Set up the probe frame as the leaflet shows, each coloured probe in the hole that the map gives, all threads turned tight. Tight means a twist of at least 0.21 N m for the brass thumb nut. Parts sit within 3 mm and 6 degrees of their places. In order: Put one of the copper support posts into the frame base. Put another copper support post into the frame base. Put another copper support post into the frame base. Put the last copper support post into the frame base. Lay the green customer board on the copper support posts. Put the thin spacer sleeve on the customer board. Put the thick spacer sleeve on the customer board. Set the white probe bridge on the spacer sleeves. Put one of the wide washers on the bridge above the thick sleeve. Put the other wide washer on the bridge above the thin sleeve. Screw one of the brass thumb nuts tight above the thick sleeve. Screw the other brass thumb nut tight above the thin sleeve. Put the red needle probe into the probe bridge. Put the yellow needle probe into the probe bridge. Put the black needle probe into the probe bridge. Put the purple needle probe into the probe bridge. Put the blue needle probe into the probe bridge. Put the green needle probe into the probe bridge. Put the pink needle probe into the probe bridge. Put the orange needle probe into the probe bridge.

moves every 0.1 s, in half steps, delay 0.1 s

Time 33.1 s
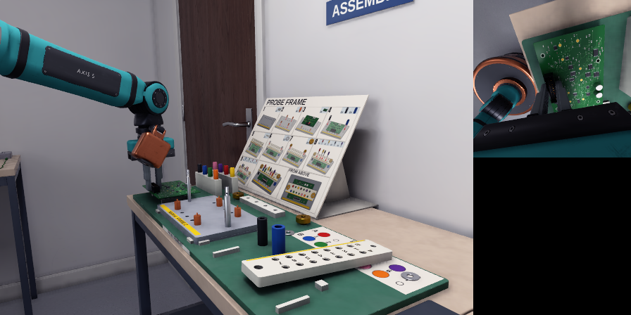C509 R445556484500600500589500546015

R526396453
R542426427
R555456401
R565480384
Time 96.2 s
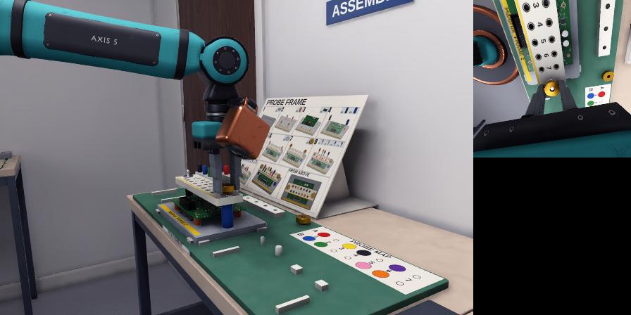C509 R495544419500600500595500532027

R499498499500646500500
R499498499500646500500
R499498499500646500500
R499498499500646500500
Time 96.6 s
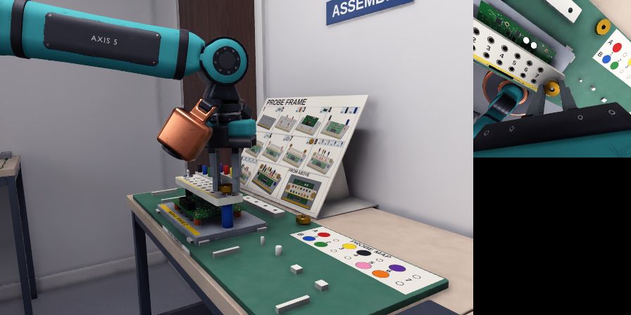C509 R495544419500600500588500453027

R499498499500618500500
R499498499500576500500
hold
hold
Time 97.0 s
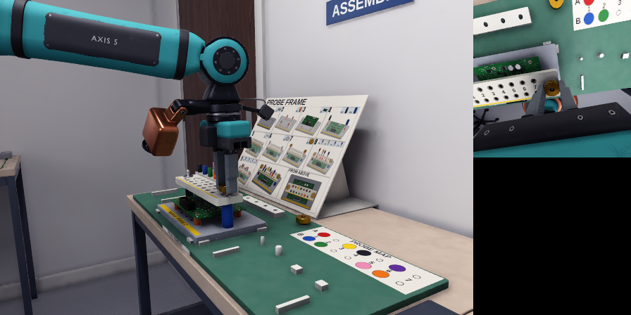C509 R495544419500600500546500411027

hold
hold
R497498500500454500511
R497498500500410500500
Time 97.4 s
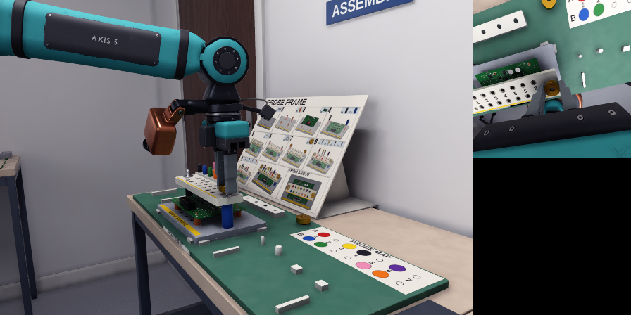C509 R495544419500600500544500410027

R499498499500372500500
R499498499500360500500
R499498499500356500500
R497498500499354499500
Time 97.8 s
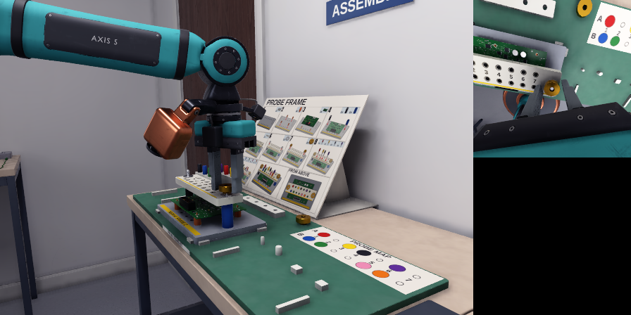C509 R495544419500600500585500447038

R497498500499354499500
R497498500499354499500
R497498500500354500500
R499498499500354500500
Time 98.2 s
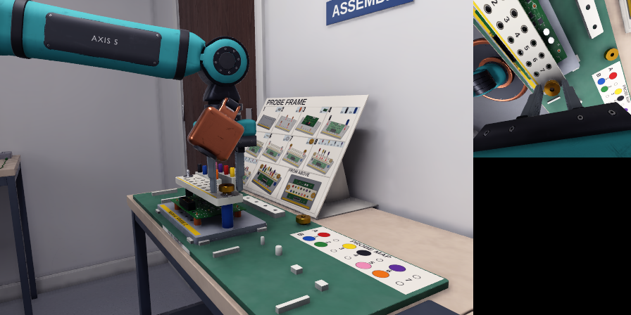C509 R495544419500600500597500526038

R499498499500354500500
R499498499501356499500
R497498500501356499500
R497496500501354499500
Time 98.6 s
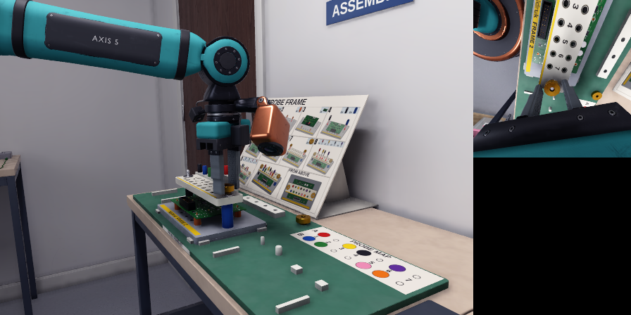C509 R495544419500600500539500592038

R497496500500354500500
R499498499500354500500
R499498499500354500500
R499498499500354500500
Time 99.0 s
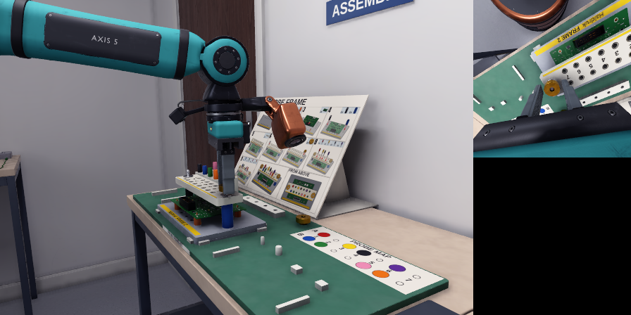C509 R495544419500600500469500595038

R499498499500354500500
R497498500500354500500
R497498500501354501500
R497498500501356501500
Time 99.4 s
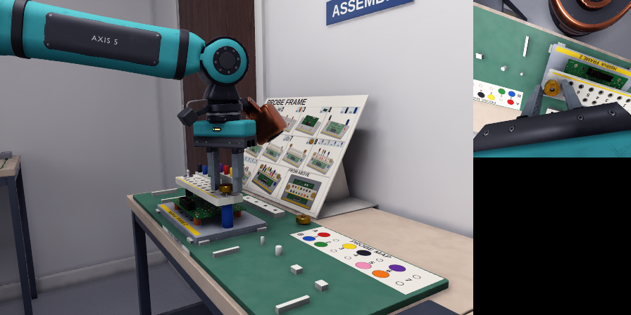C509 R495544419500600499406500534038

R499498499501356501500
R500498500500354500500
R499498499500354500500
R499498499500354500500
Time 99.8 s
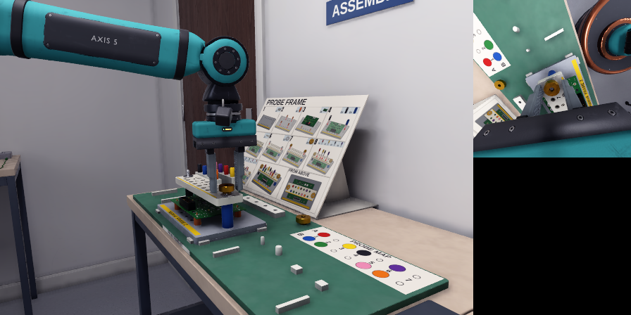C509 R495544419500600500411500455038

R499498499500356500500
R499498499500386500500
R499498501500432500462
R497498500500502500500
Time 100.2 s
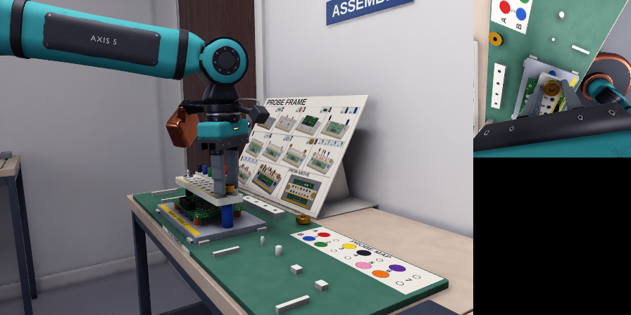C509 R495544419500600500464500407038

R497498500500568500500
R497498500500614500500
R497498500500636500500
R497498500500644500500
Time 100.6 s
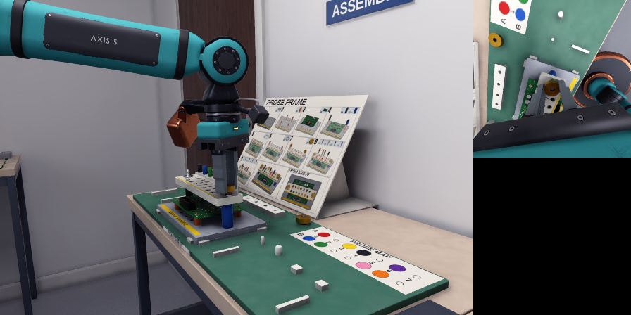C509 R495544419500600500435500424027

R497498500500646500500
R499498499500646500500
R499498499500646500500
R499498499500644500500
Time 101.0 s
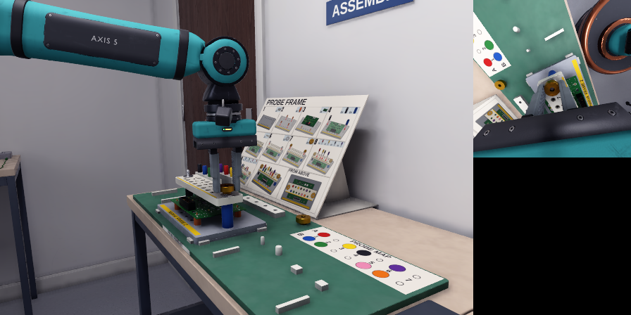C509 R495544419500600500401500484027

R497498500500644500500
R497498500500646500500
R497498500500646500500
R497498500501646499500
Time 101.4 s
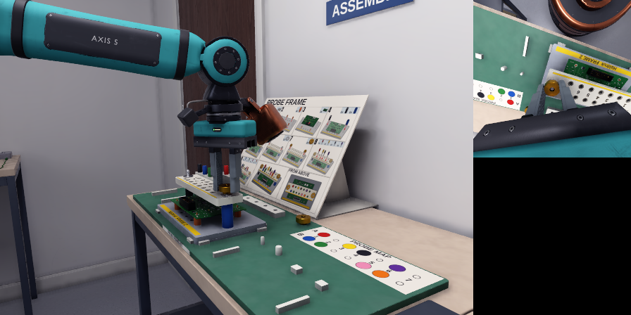C509 R495544419500600500427500568027

R499498499501646499500
R499498499501646499500
R499498499500646500500
R499498499500646500500
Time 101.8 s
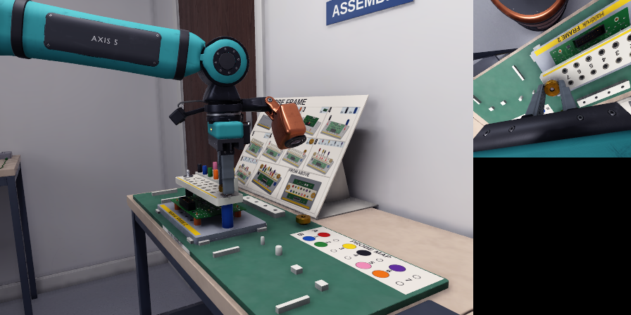C509 R495544419500600500500500600027

R497498500500646500500
R497498500500646500500
R497498500500646500500
R499498499500646500500
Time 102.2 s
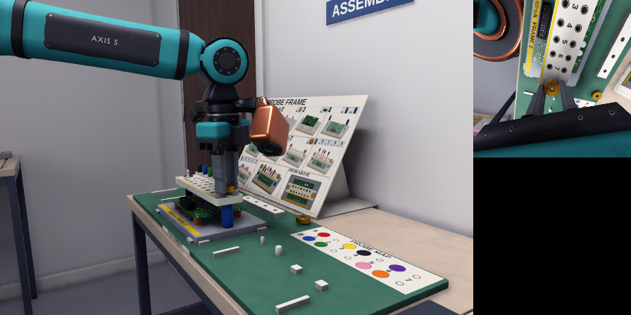C509 R495544419500600500565500576027

R499498499500646500500
R499498499500646500500
R499498499500646500500
R499498499500646500500
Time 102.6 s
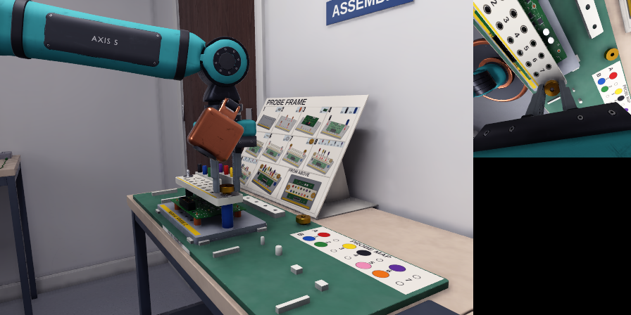C509 R495544419500600500600500495027

R499498499500646500500
R499498499500646500500
R499498499500624500500
R497498500500582500500
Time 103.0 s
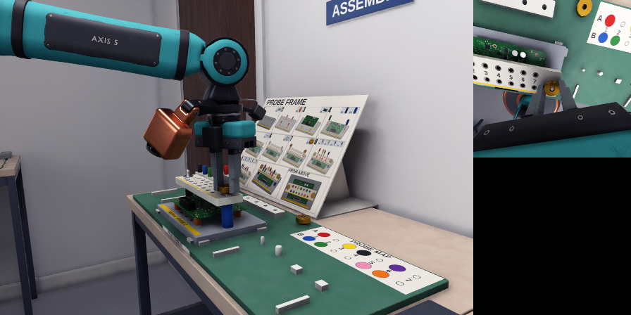C509 R495544419500600500565500424027

hold
hold
hold
hold
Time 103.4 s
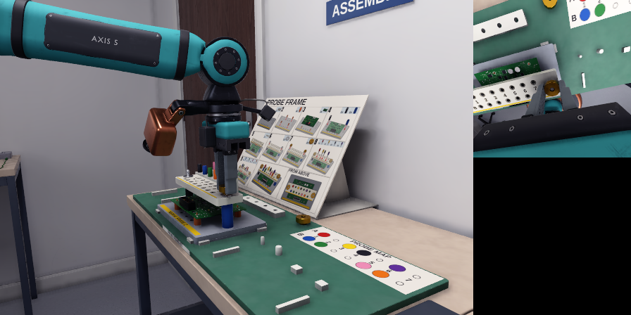C509 R495544419500600500544500410027

R499498499500456500511
R499498499500410500500
R499498499500374500500
R497498500500360500500
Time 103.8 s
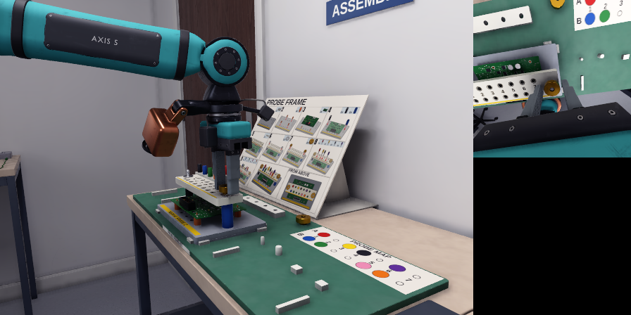C509 R495544419500600500559500419038

R497498500499356499500
R497498500499354499500
R497498500499354499500
R499498499500354500500
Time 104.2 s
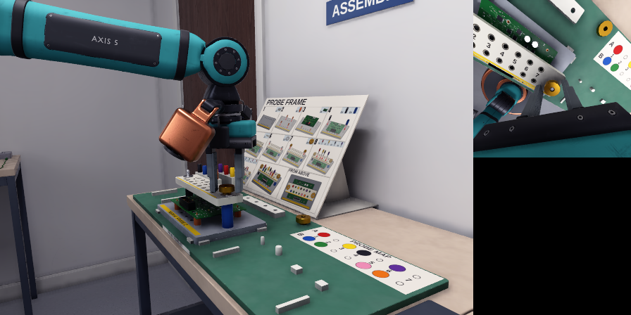C509 R495544419500600500599500485038

R499498499500354500500
R499498499500354500500
R497498500500354500500
R497498500501354499500
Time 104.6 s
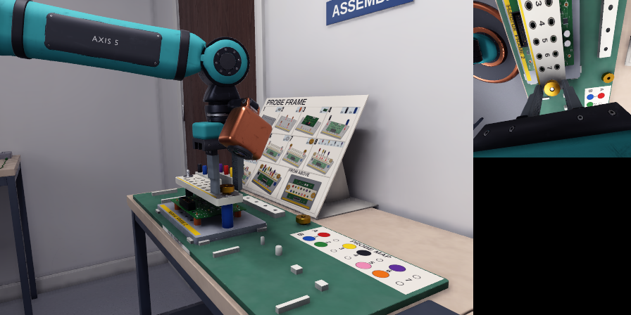C509 R495544419500600500572501569038

R497498500501356499500
R499498499501356499500
R499496499500354500500
R499498499500354500500
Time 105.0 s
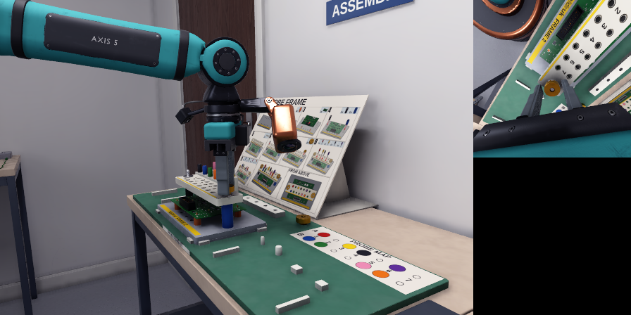C509 R495544419500600500500500600038

R499498499500354500500
R497498500500354500500
R497498500500354500500
R497498500500354500500
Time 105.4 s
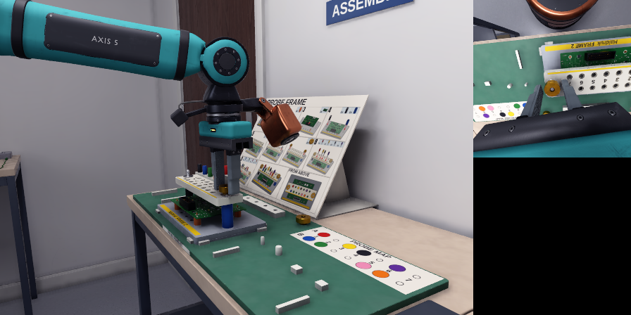C509 R495544419500600500434500575038

R499498499501354501500
R499498499501354501500
R500498500501356501500
R500498500500356500500
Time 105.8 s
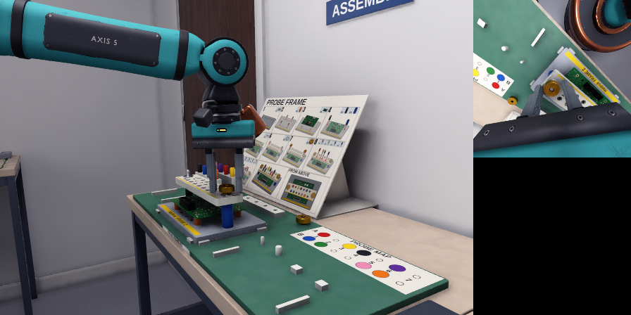C509 R495544419500600500400500494038

R500498500500354500500
R499498499500354500500
R497498500500356500500
R497498500500386500500
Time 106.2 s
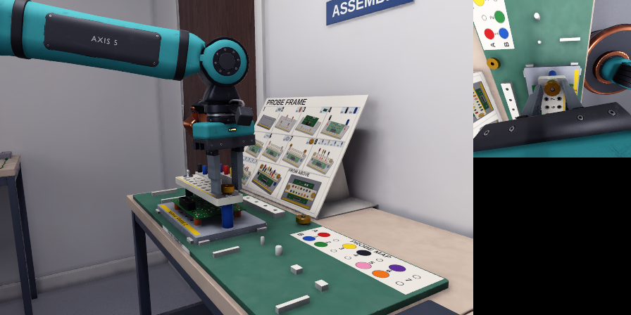C509 R495544419500600500436500423038

R497498500500432500462
R499498499499502501500
R499498499499568501500
R499498499500614500500
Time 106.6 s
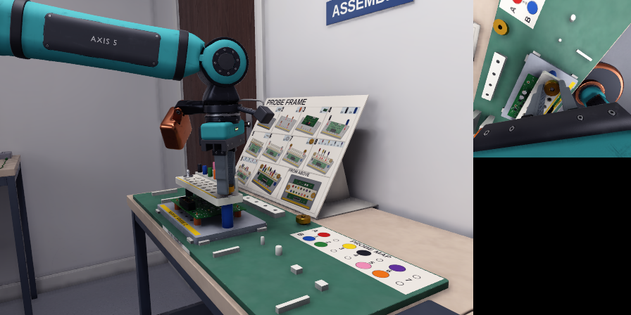C509 R495544419500600500467500406027

R499498499500636500500
R499498499500642500500
R499498499500644500500
R499498499500646500500
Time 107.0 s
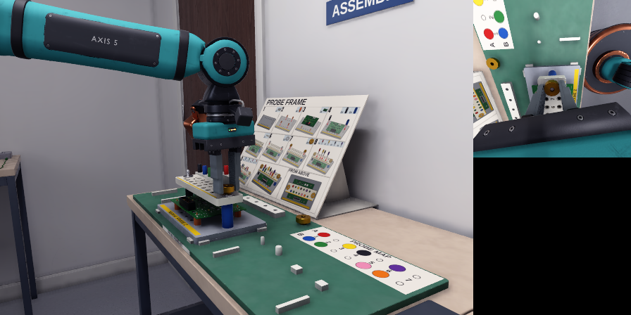C509 R495544419500600500411500455027

R499498499500646500500
R499498499500646500500
R499498499500646500500
R499498499500646500500
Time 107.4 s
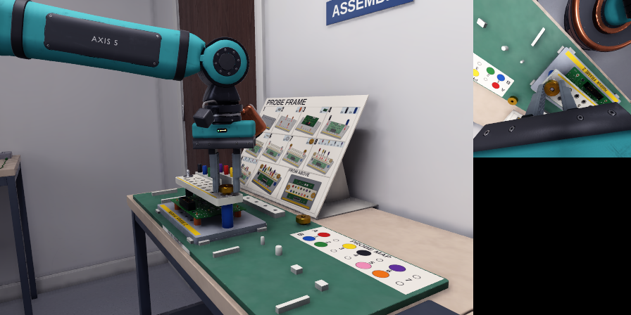C509 R495544419500600500406500534027

R499498499500646500500
R499498499500646500500
R497498500500646500500
R497498500500646500500
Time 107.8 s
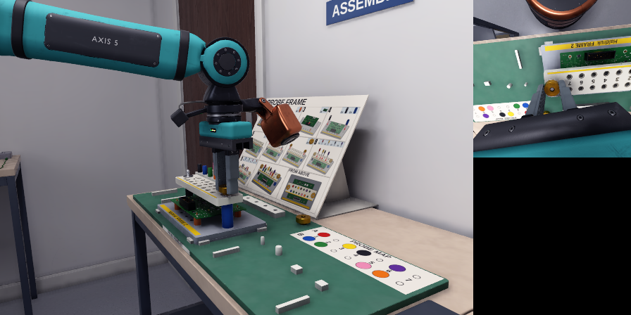C509 R495544419500600500460500592027

R497498500500646500500
R497498500500646500500
R497498500500646500500
R497498500500646500500
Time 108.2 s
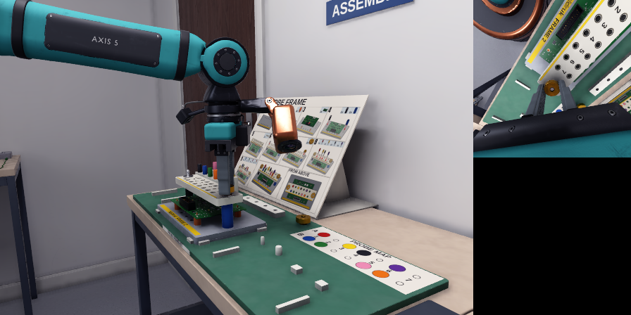C509 R495544419500600500539500592027

R497498500500646500500
R497498500500646500500
R497498500500646500500
R497498500500646500500
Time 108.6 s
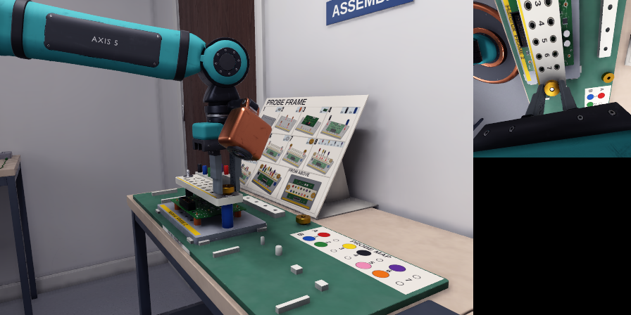C509 R495544419500600500594500535027

R497498500500646500500
R497498500500644500500
R497498500500644500500
R497498500500646500500
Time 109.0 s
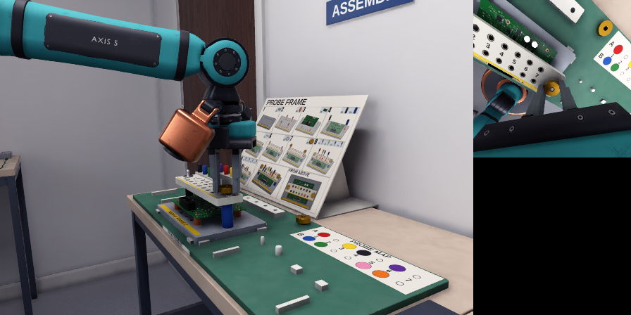C509 R495545419500600500590500456027

R497498500500626500500
R499498499500584500500
hold
hold
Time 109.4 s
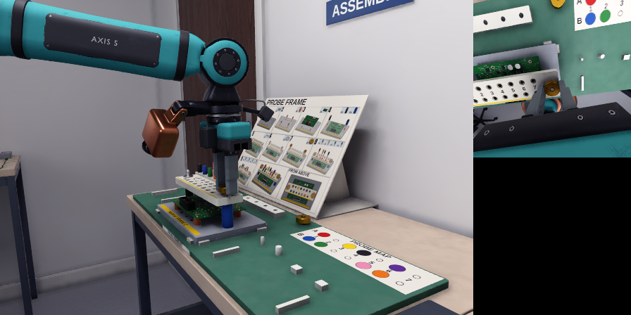C509 R495545419500600500549500413027

hold
hold
R497498500500454500511
R497498500500408500500
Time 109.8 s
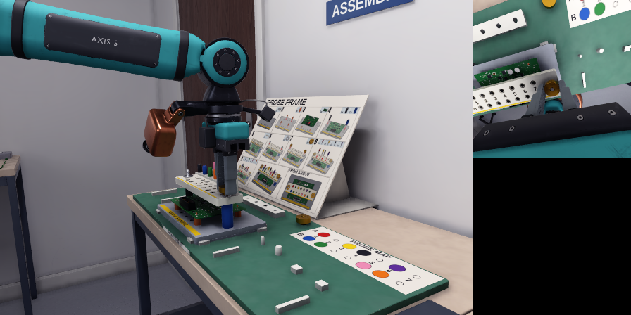C509 R495545419500600500543500410027

R497498500500372500500
R499498499499358499500
R500498500499354499500
R500498500499352499500
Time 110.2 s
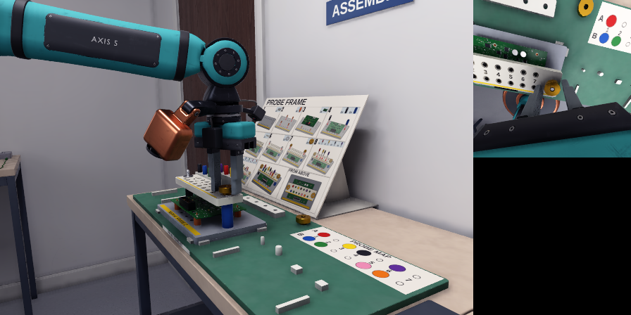C509 R495545419500600500585500448038

R497498500500352500500
R497498500500352500500
R497496500500352500500
R499496499500352500500
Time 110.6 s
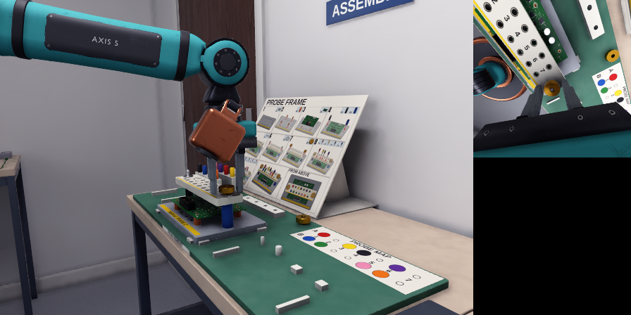C509 R495545419500600500596500527038

R499498499500352500500
R499498499501352499500
R497498500501352499500
R497498500501352499500
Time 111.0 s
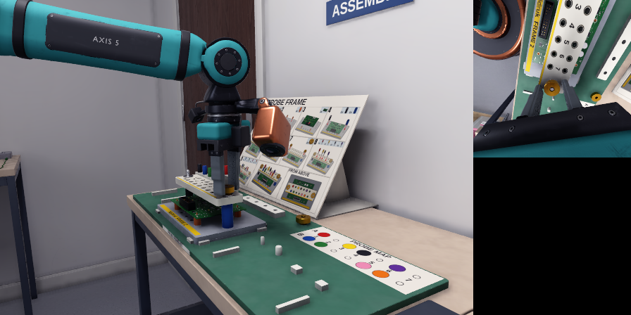C509 R495545419499600500536500593038

R497498500500352500500
R499498499500352500500
R499498499500354500500
R499498499501354499500
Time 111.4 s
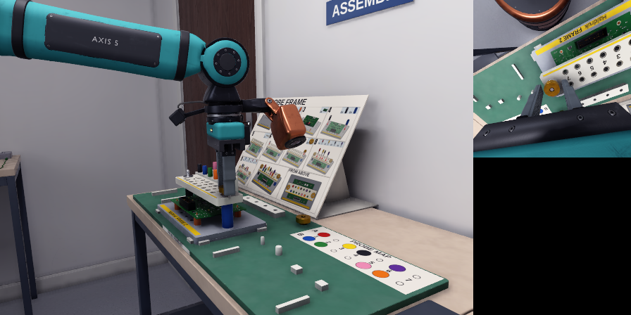C509 R495545419500600500465500594038

R499498499501352499500
R499498499500352500500
R497498500500352500500
R497498500500352500500
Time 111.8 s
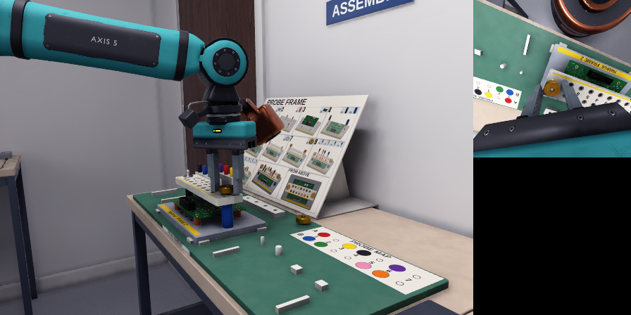C509 R495545419500600500404500529038

R497498500500358500500
R499498499500394500500
R499498499499444501462
R499498499500514503500
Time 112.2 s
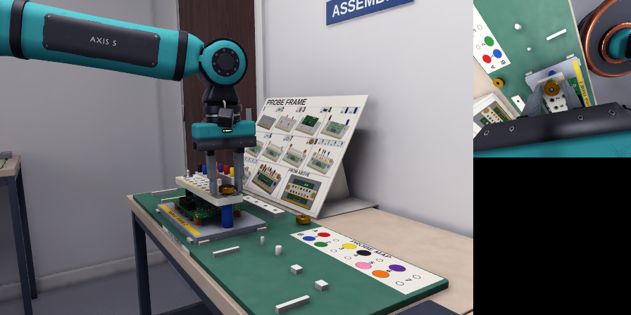C509 R495545419501600500409501459038

R499498499501576501500
R497498500500618500500
R497498500500636500500
R497498500500642500500
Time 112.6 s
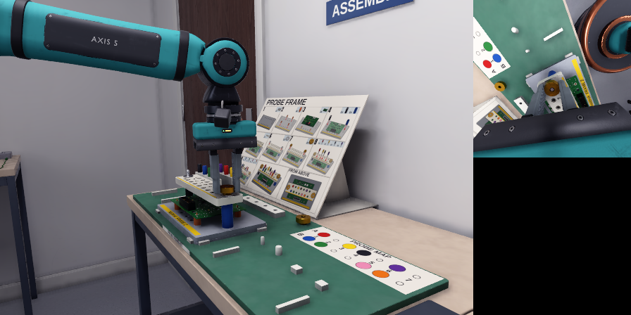C509 R495545419500600500401500486027

R497498500500644500500
R497498500500644500500
R497498500500644500500
R499498499500644500500
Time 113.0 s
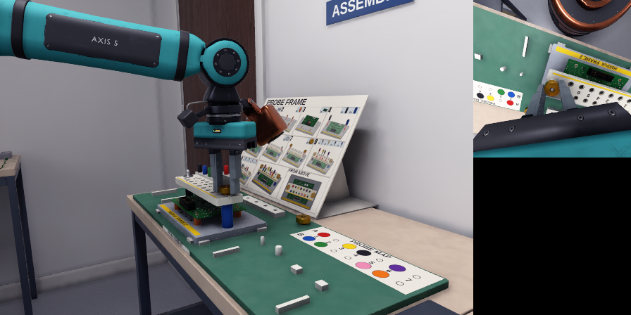C509 R495545419500600500427500568027

R499498499500644500500
R499498499500644500500
R499498499500644500500
R499498499500644500500
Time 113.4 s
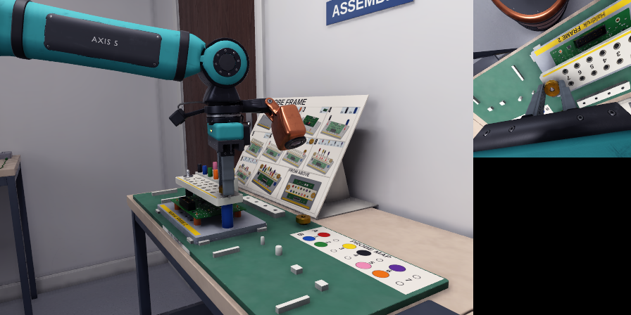C509 R495545419500600500488500599027

R499498499500644500500
R499498499500644500500
R499498499500644500500
R499498499500644500500
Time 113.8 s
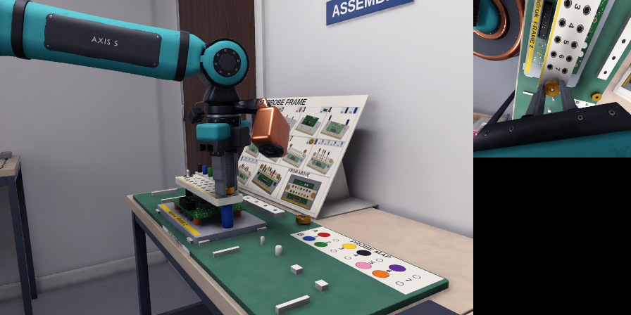C509 R495545419500600500563500578027

R499498499500628500500
R497498500500588500500
hold
hold
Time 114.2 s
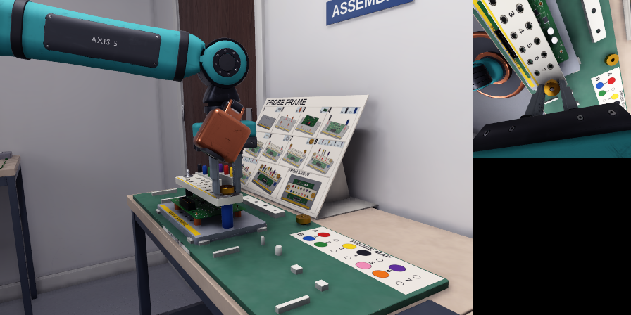C509 R495545419500600500598500519029

hold
R499498499
R499498499500504500500
R499498499500524500500
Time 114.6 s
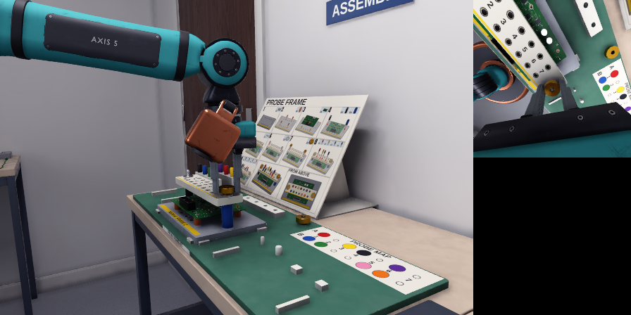C509 R495545419500600500599500511029

R499498499500550500500
R499498499500552500500
hold
R497498500500516500500
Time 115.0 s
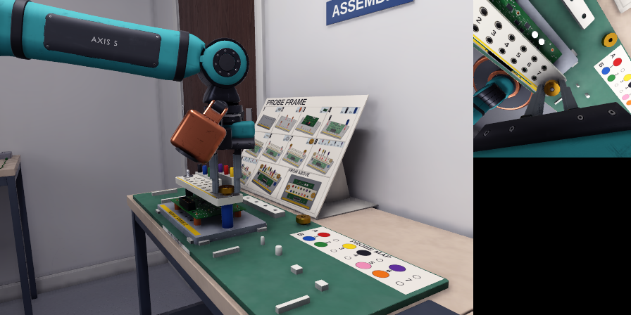C509 R495545419500600500600500490029

hold
hold
hold
R497498500500500500513
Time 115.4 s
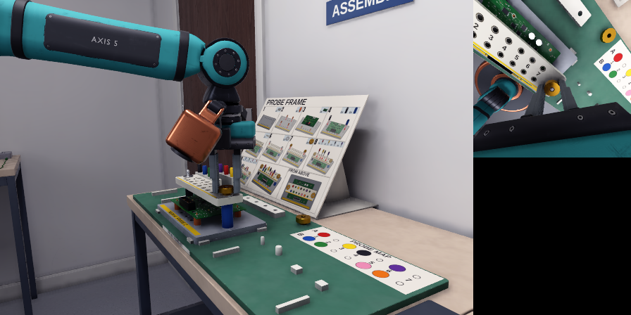C509 R495545419500600500599500486028

hold
hold
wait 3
R500476500
R503458500500498500500
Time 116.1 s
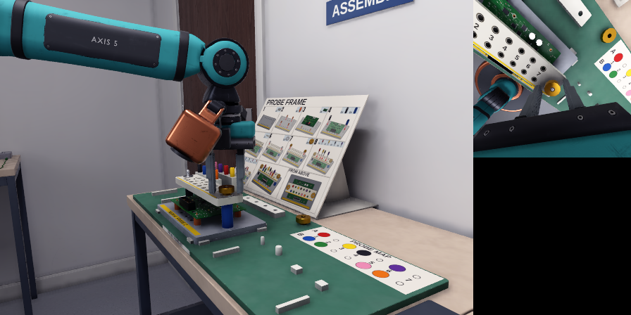C509 R495545419500600500599500486041

R524450506500490500500
R550460513500480500500
R586492521500462500500
R612524529500448500500
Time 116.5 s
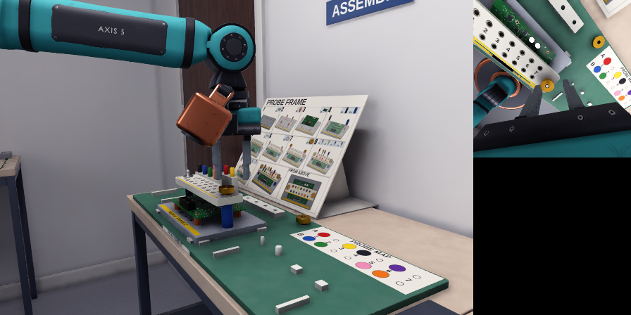C509 R501538421500600500600500496041

R620556531500438500500
R620576531500436500500
R612582529501442499500
R600580526500450497500
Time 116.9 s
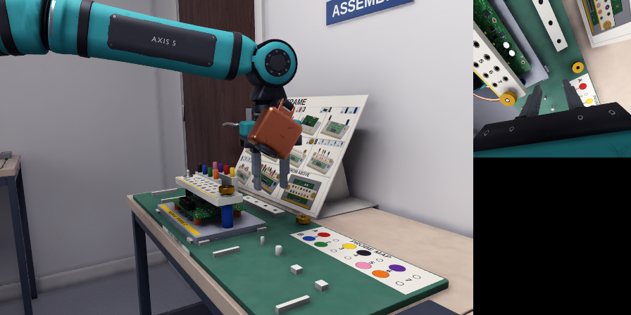C509 R518547425499600500597501525041

R579564520500462497500
R557548514500474497500
R533526508
hold
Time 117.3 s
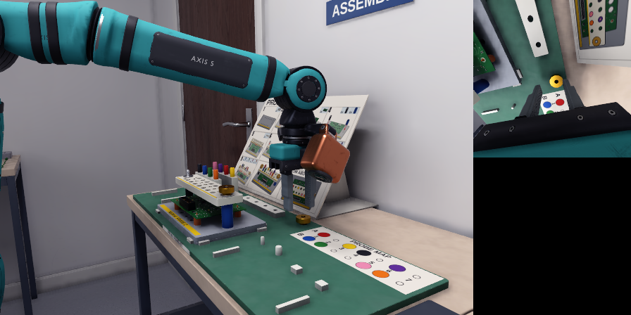C509 R532558429500600500589500546041

hold
hold
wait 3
R499510501
R499522501
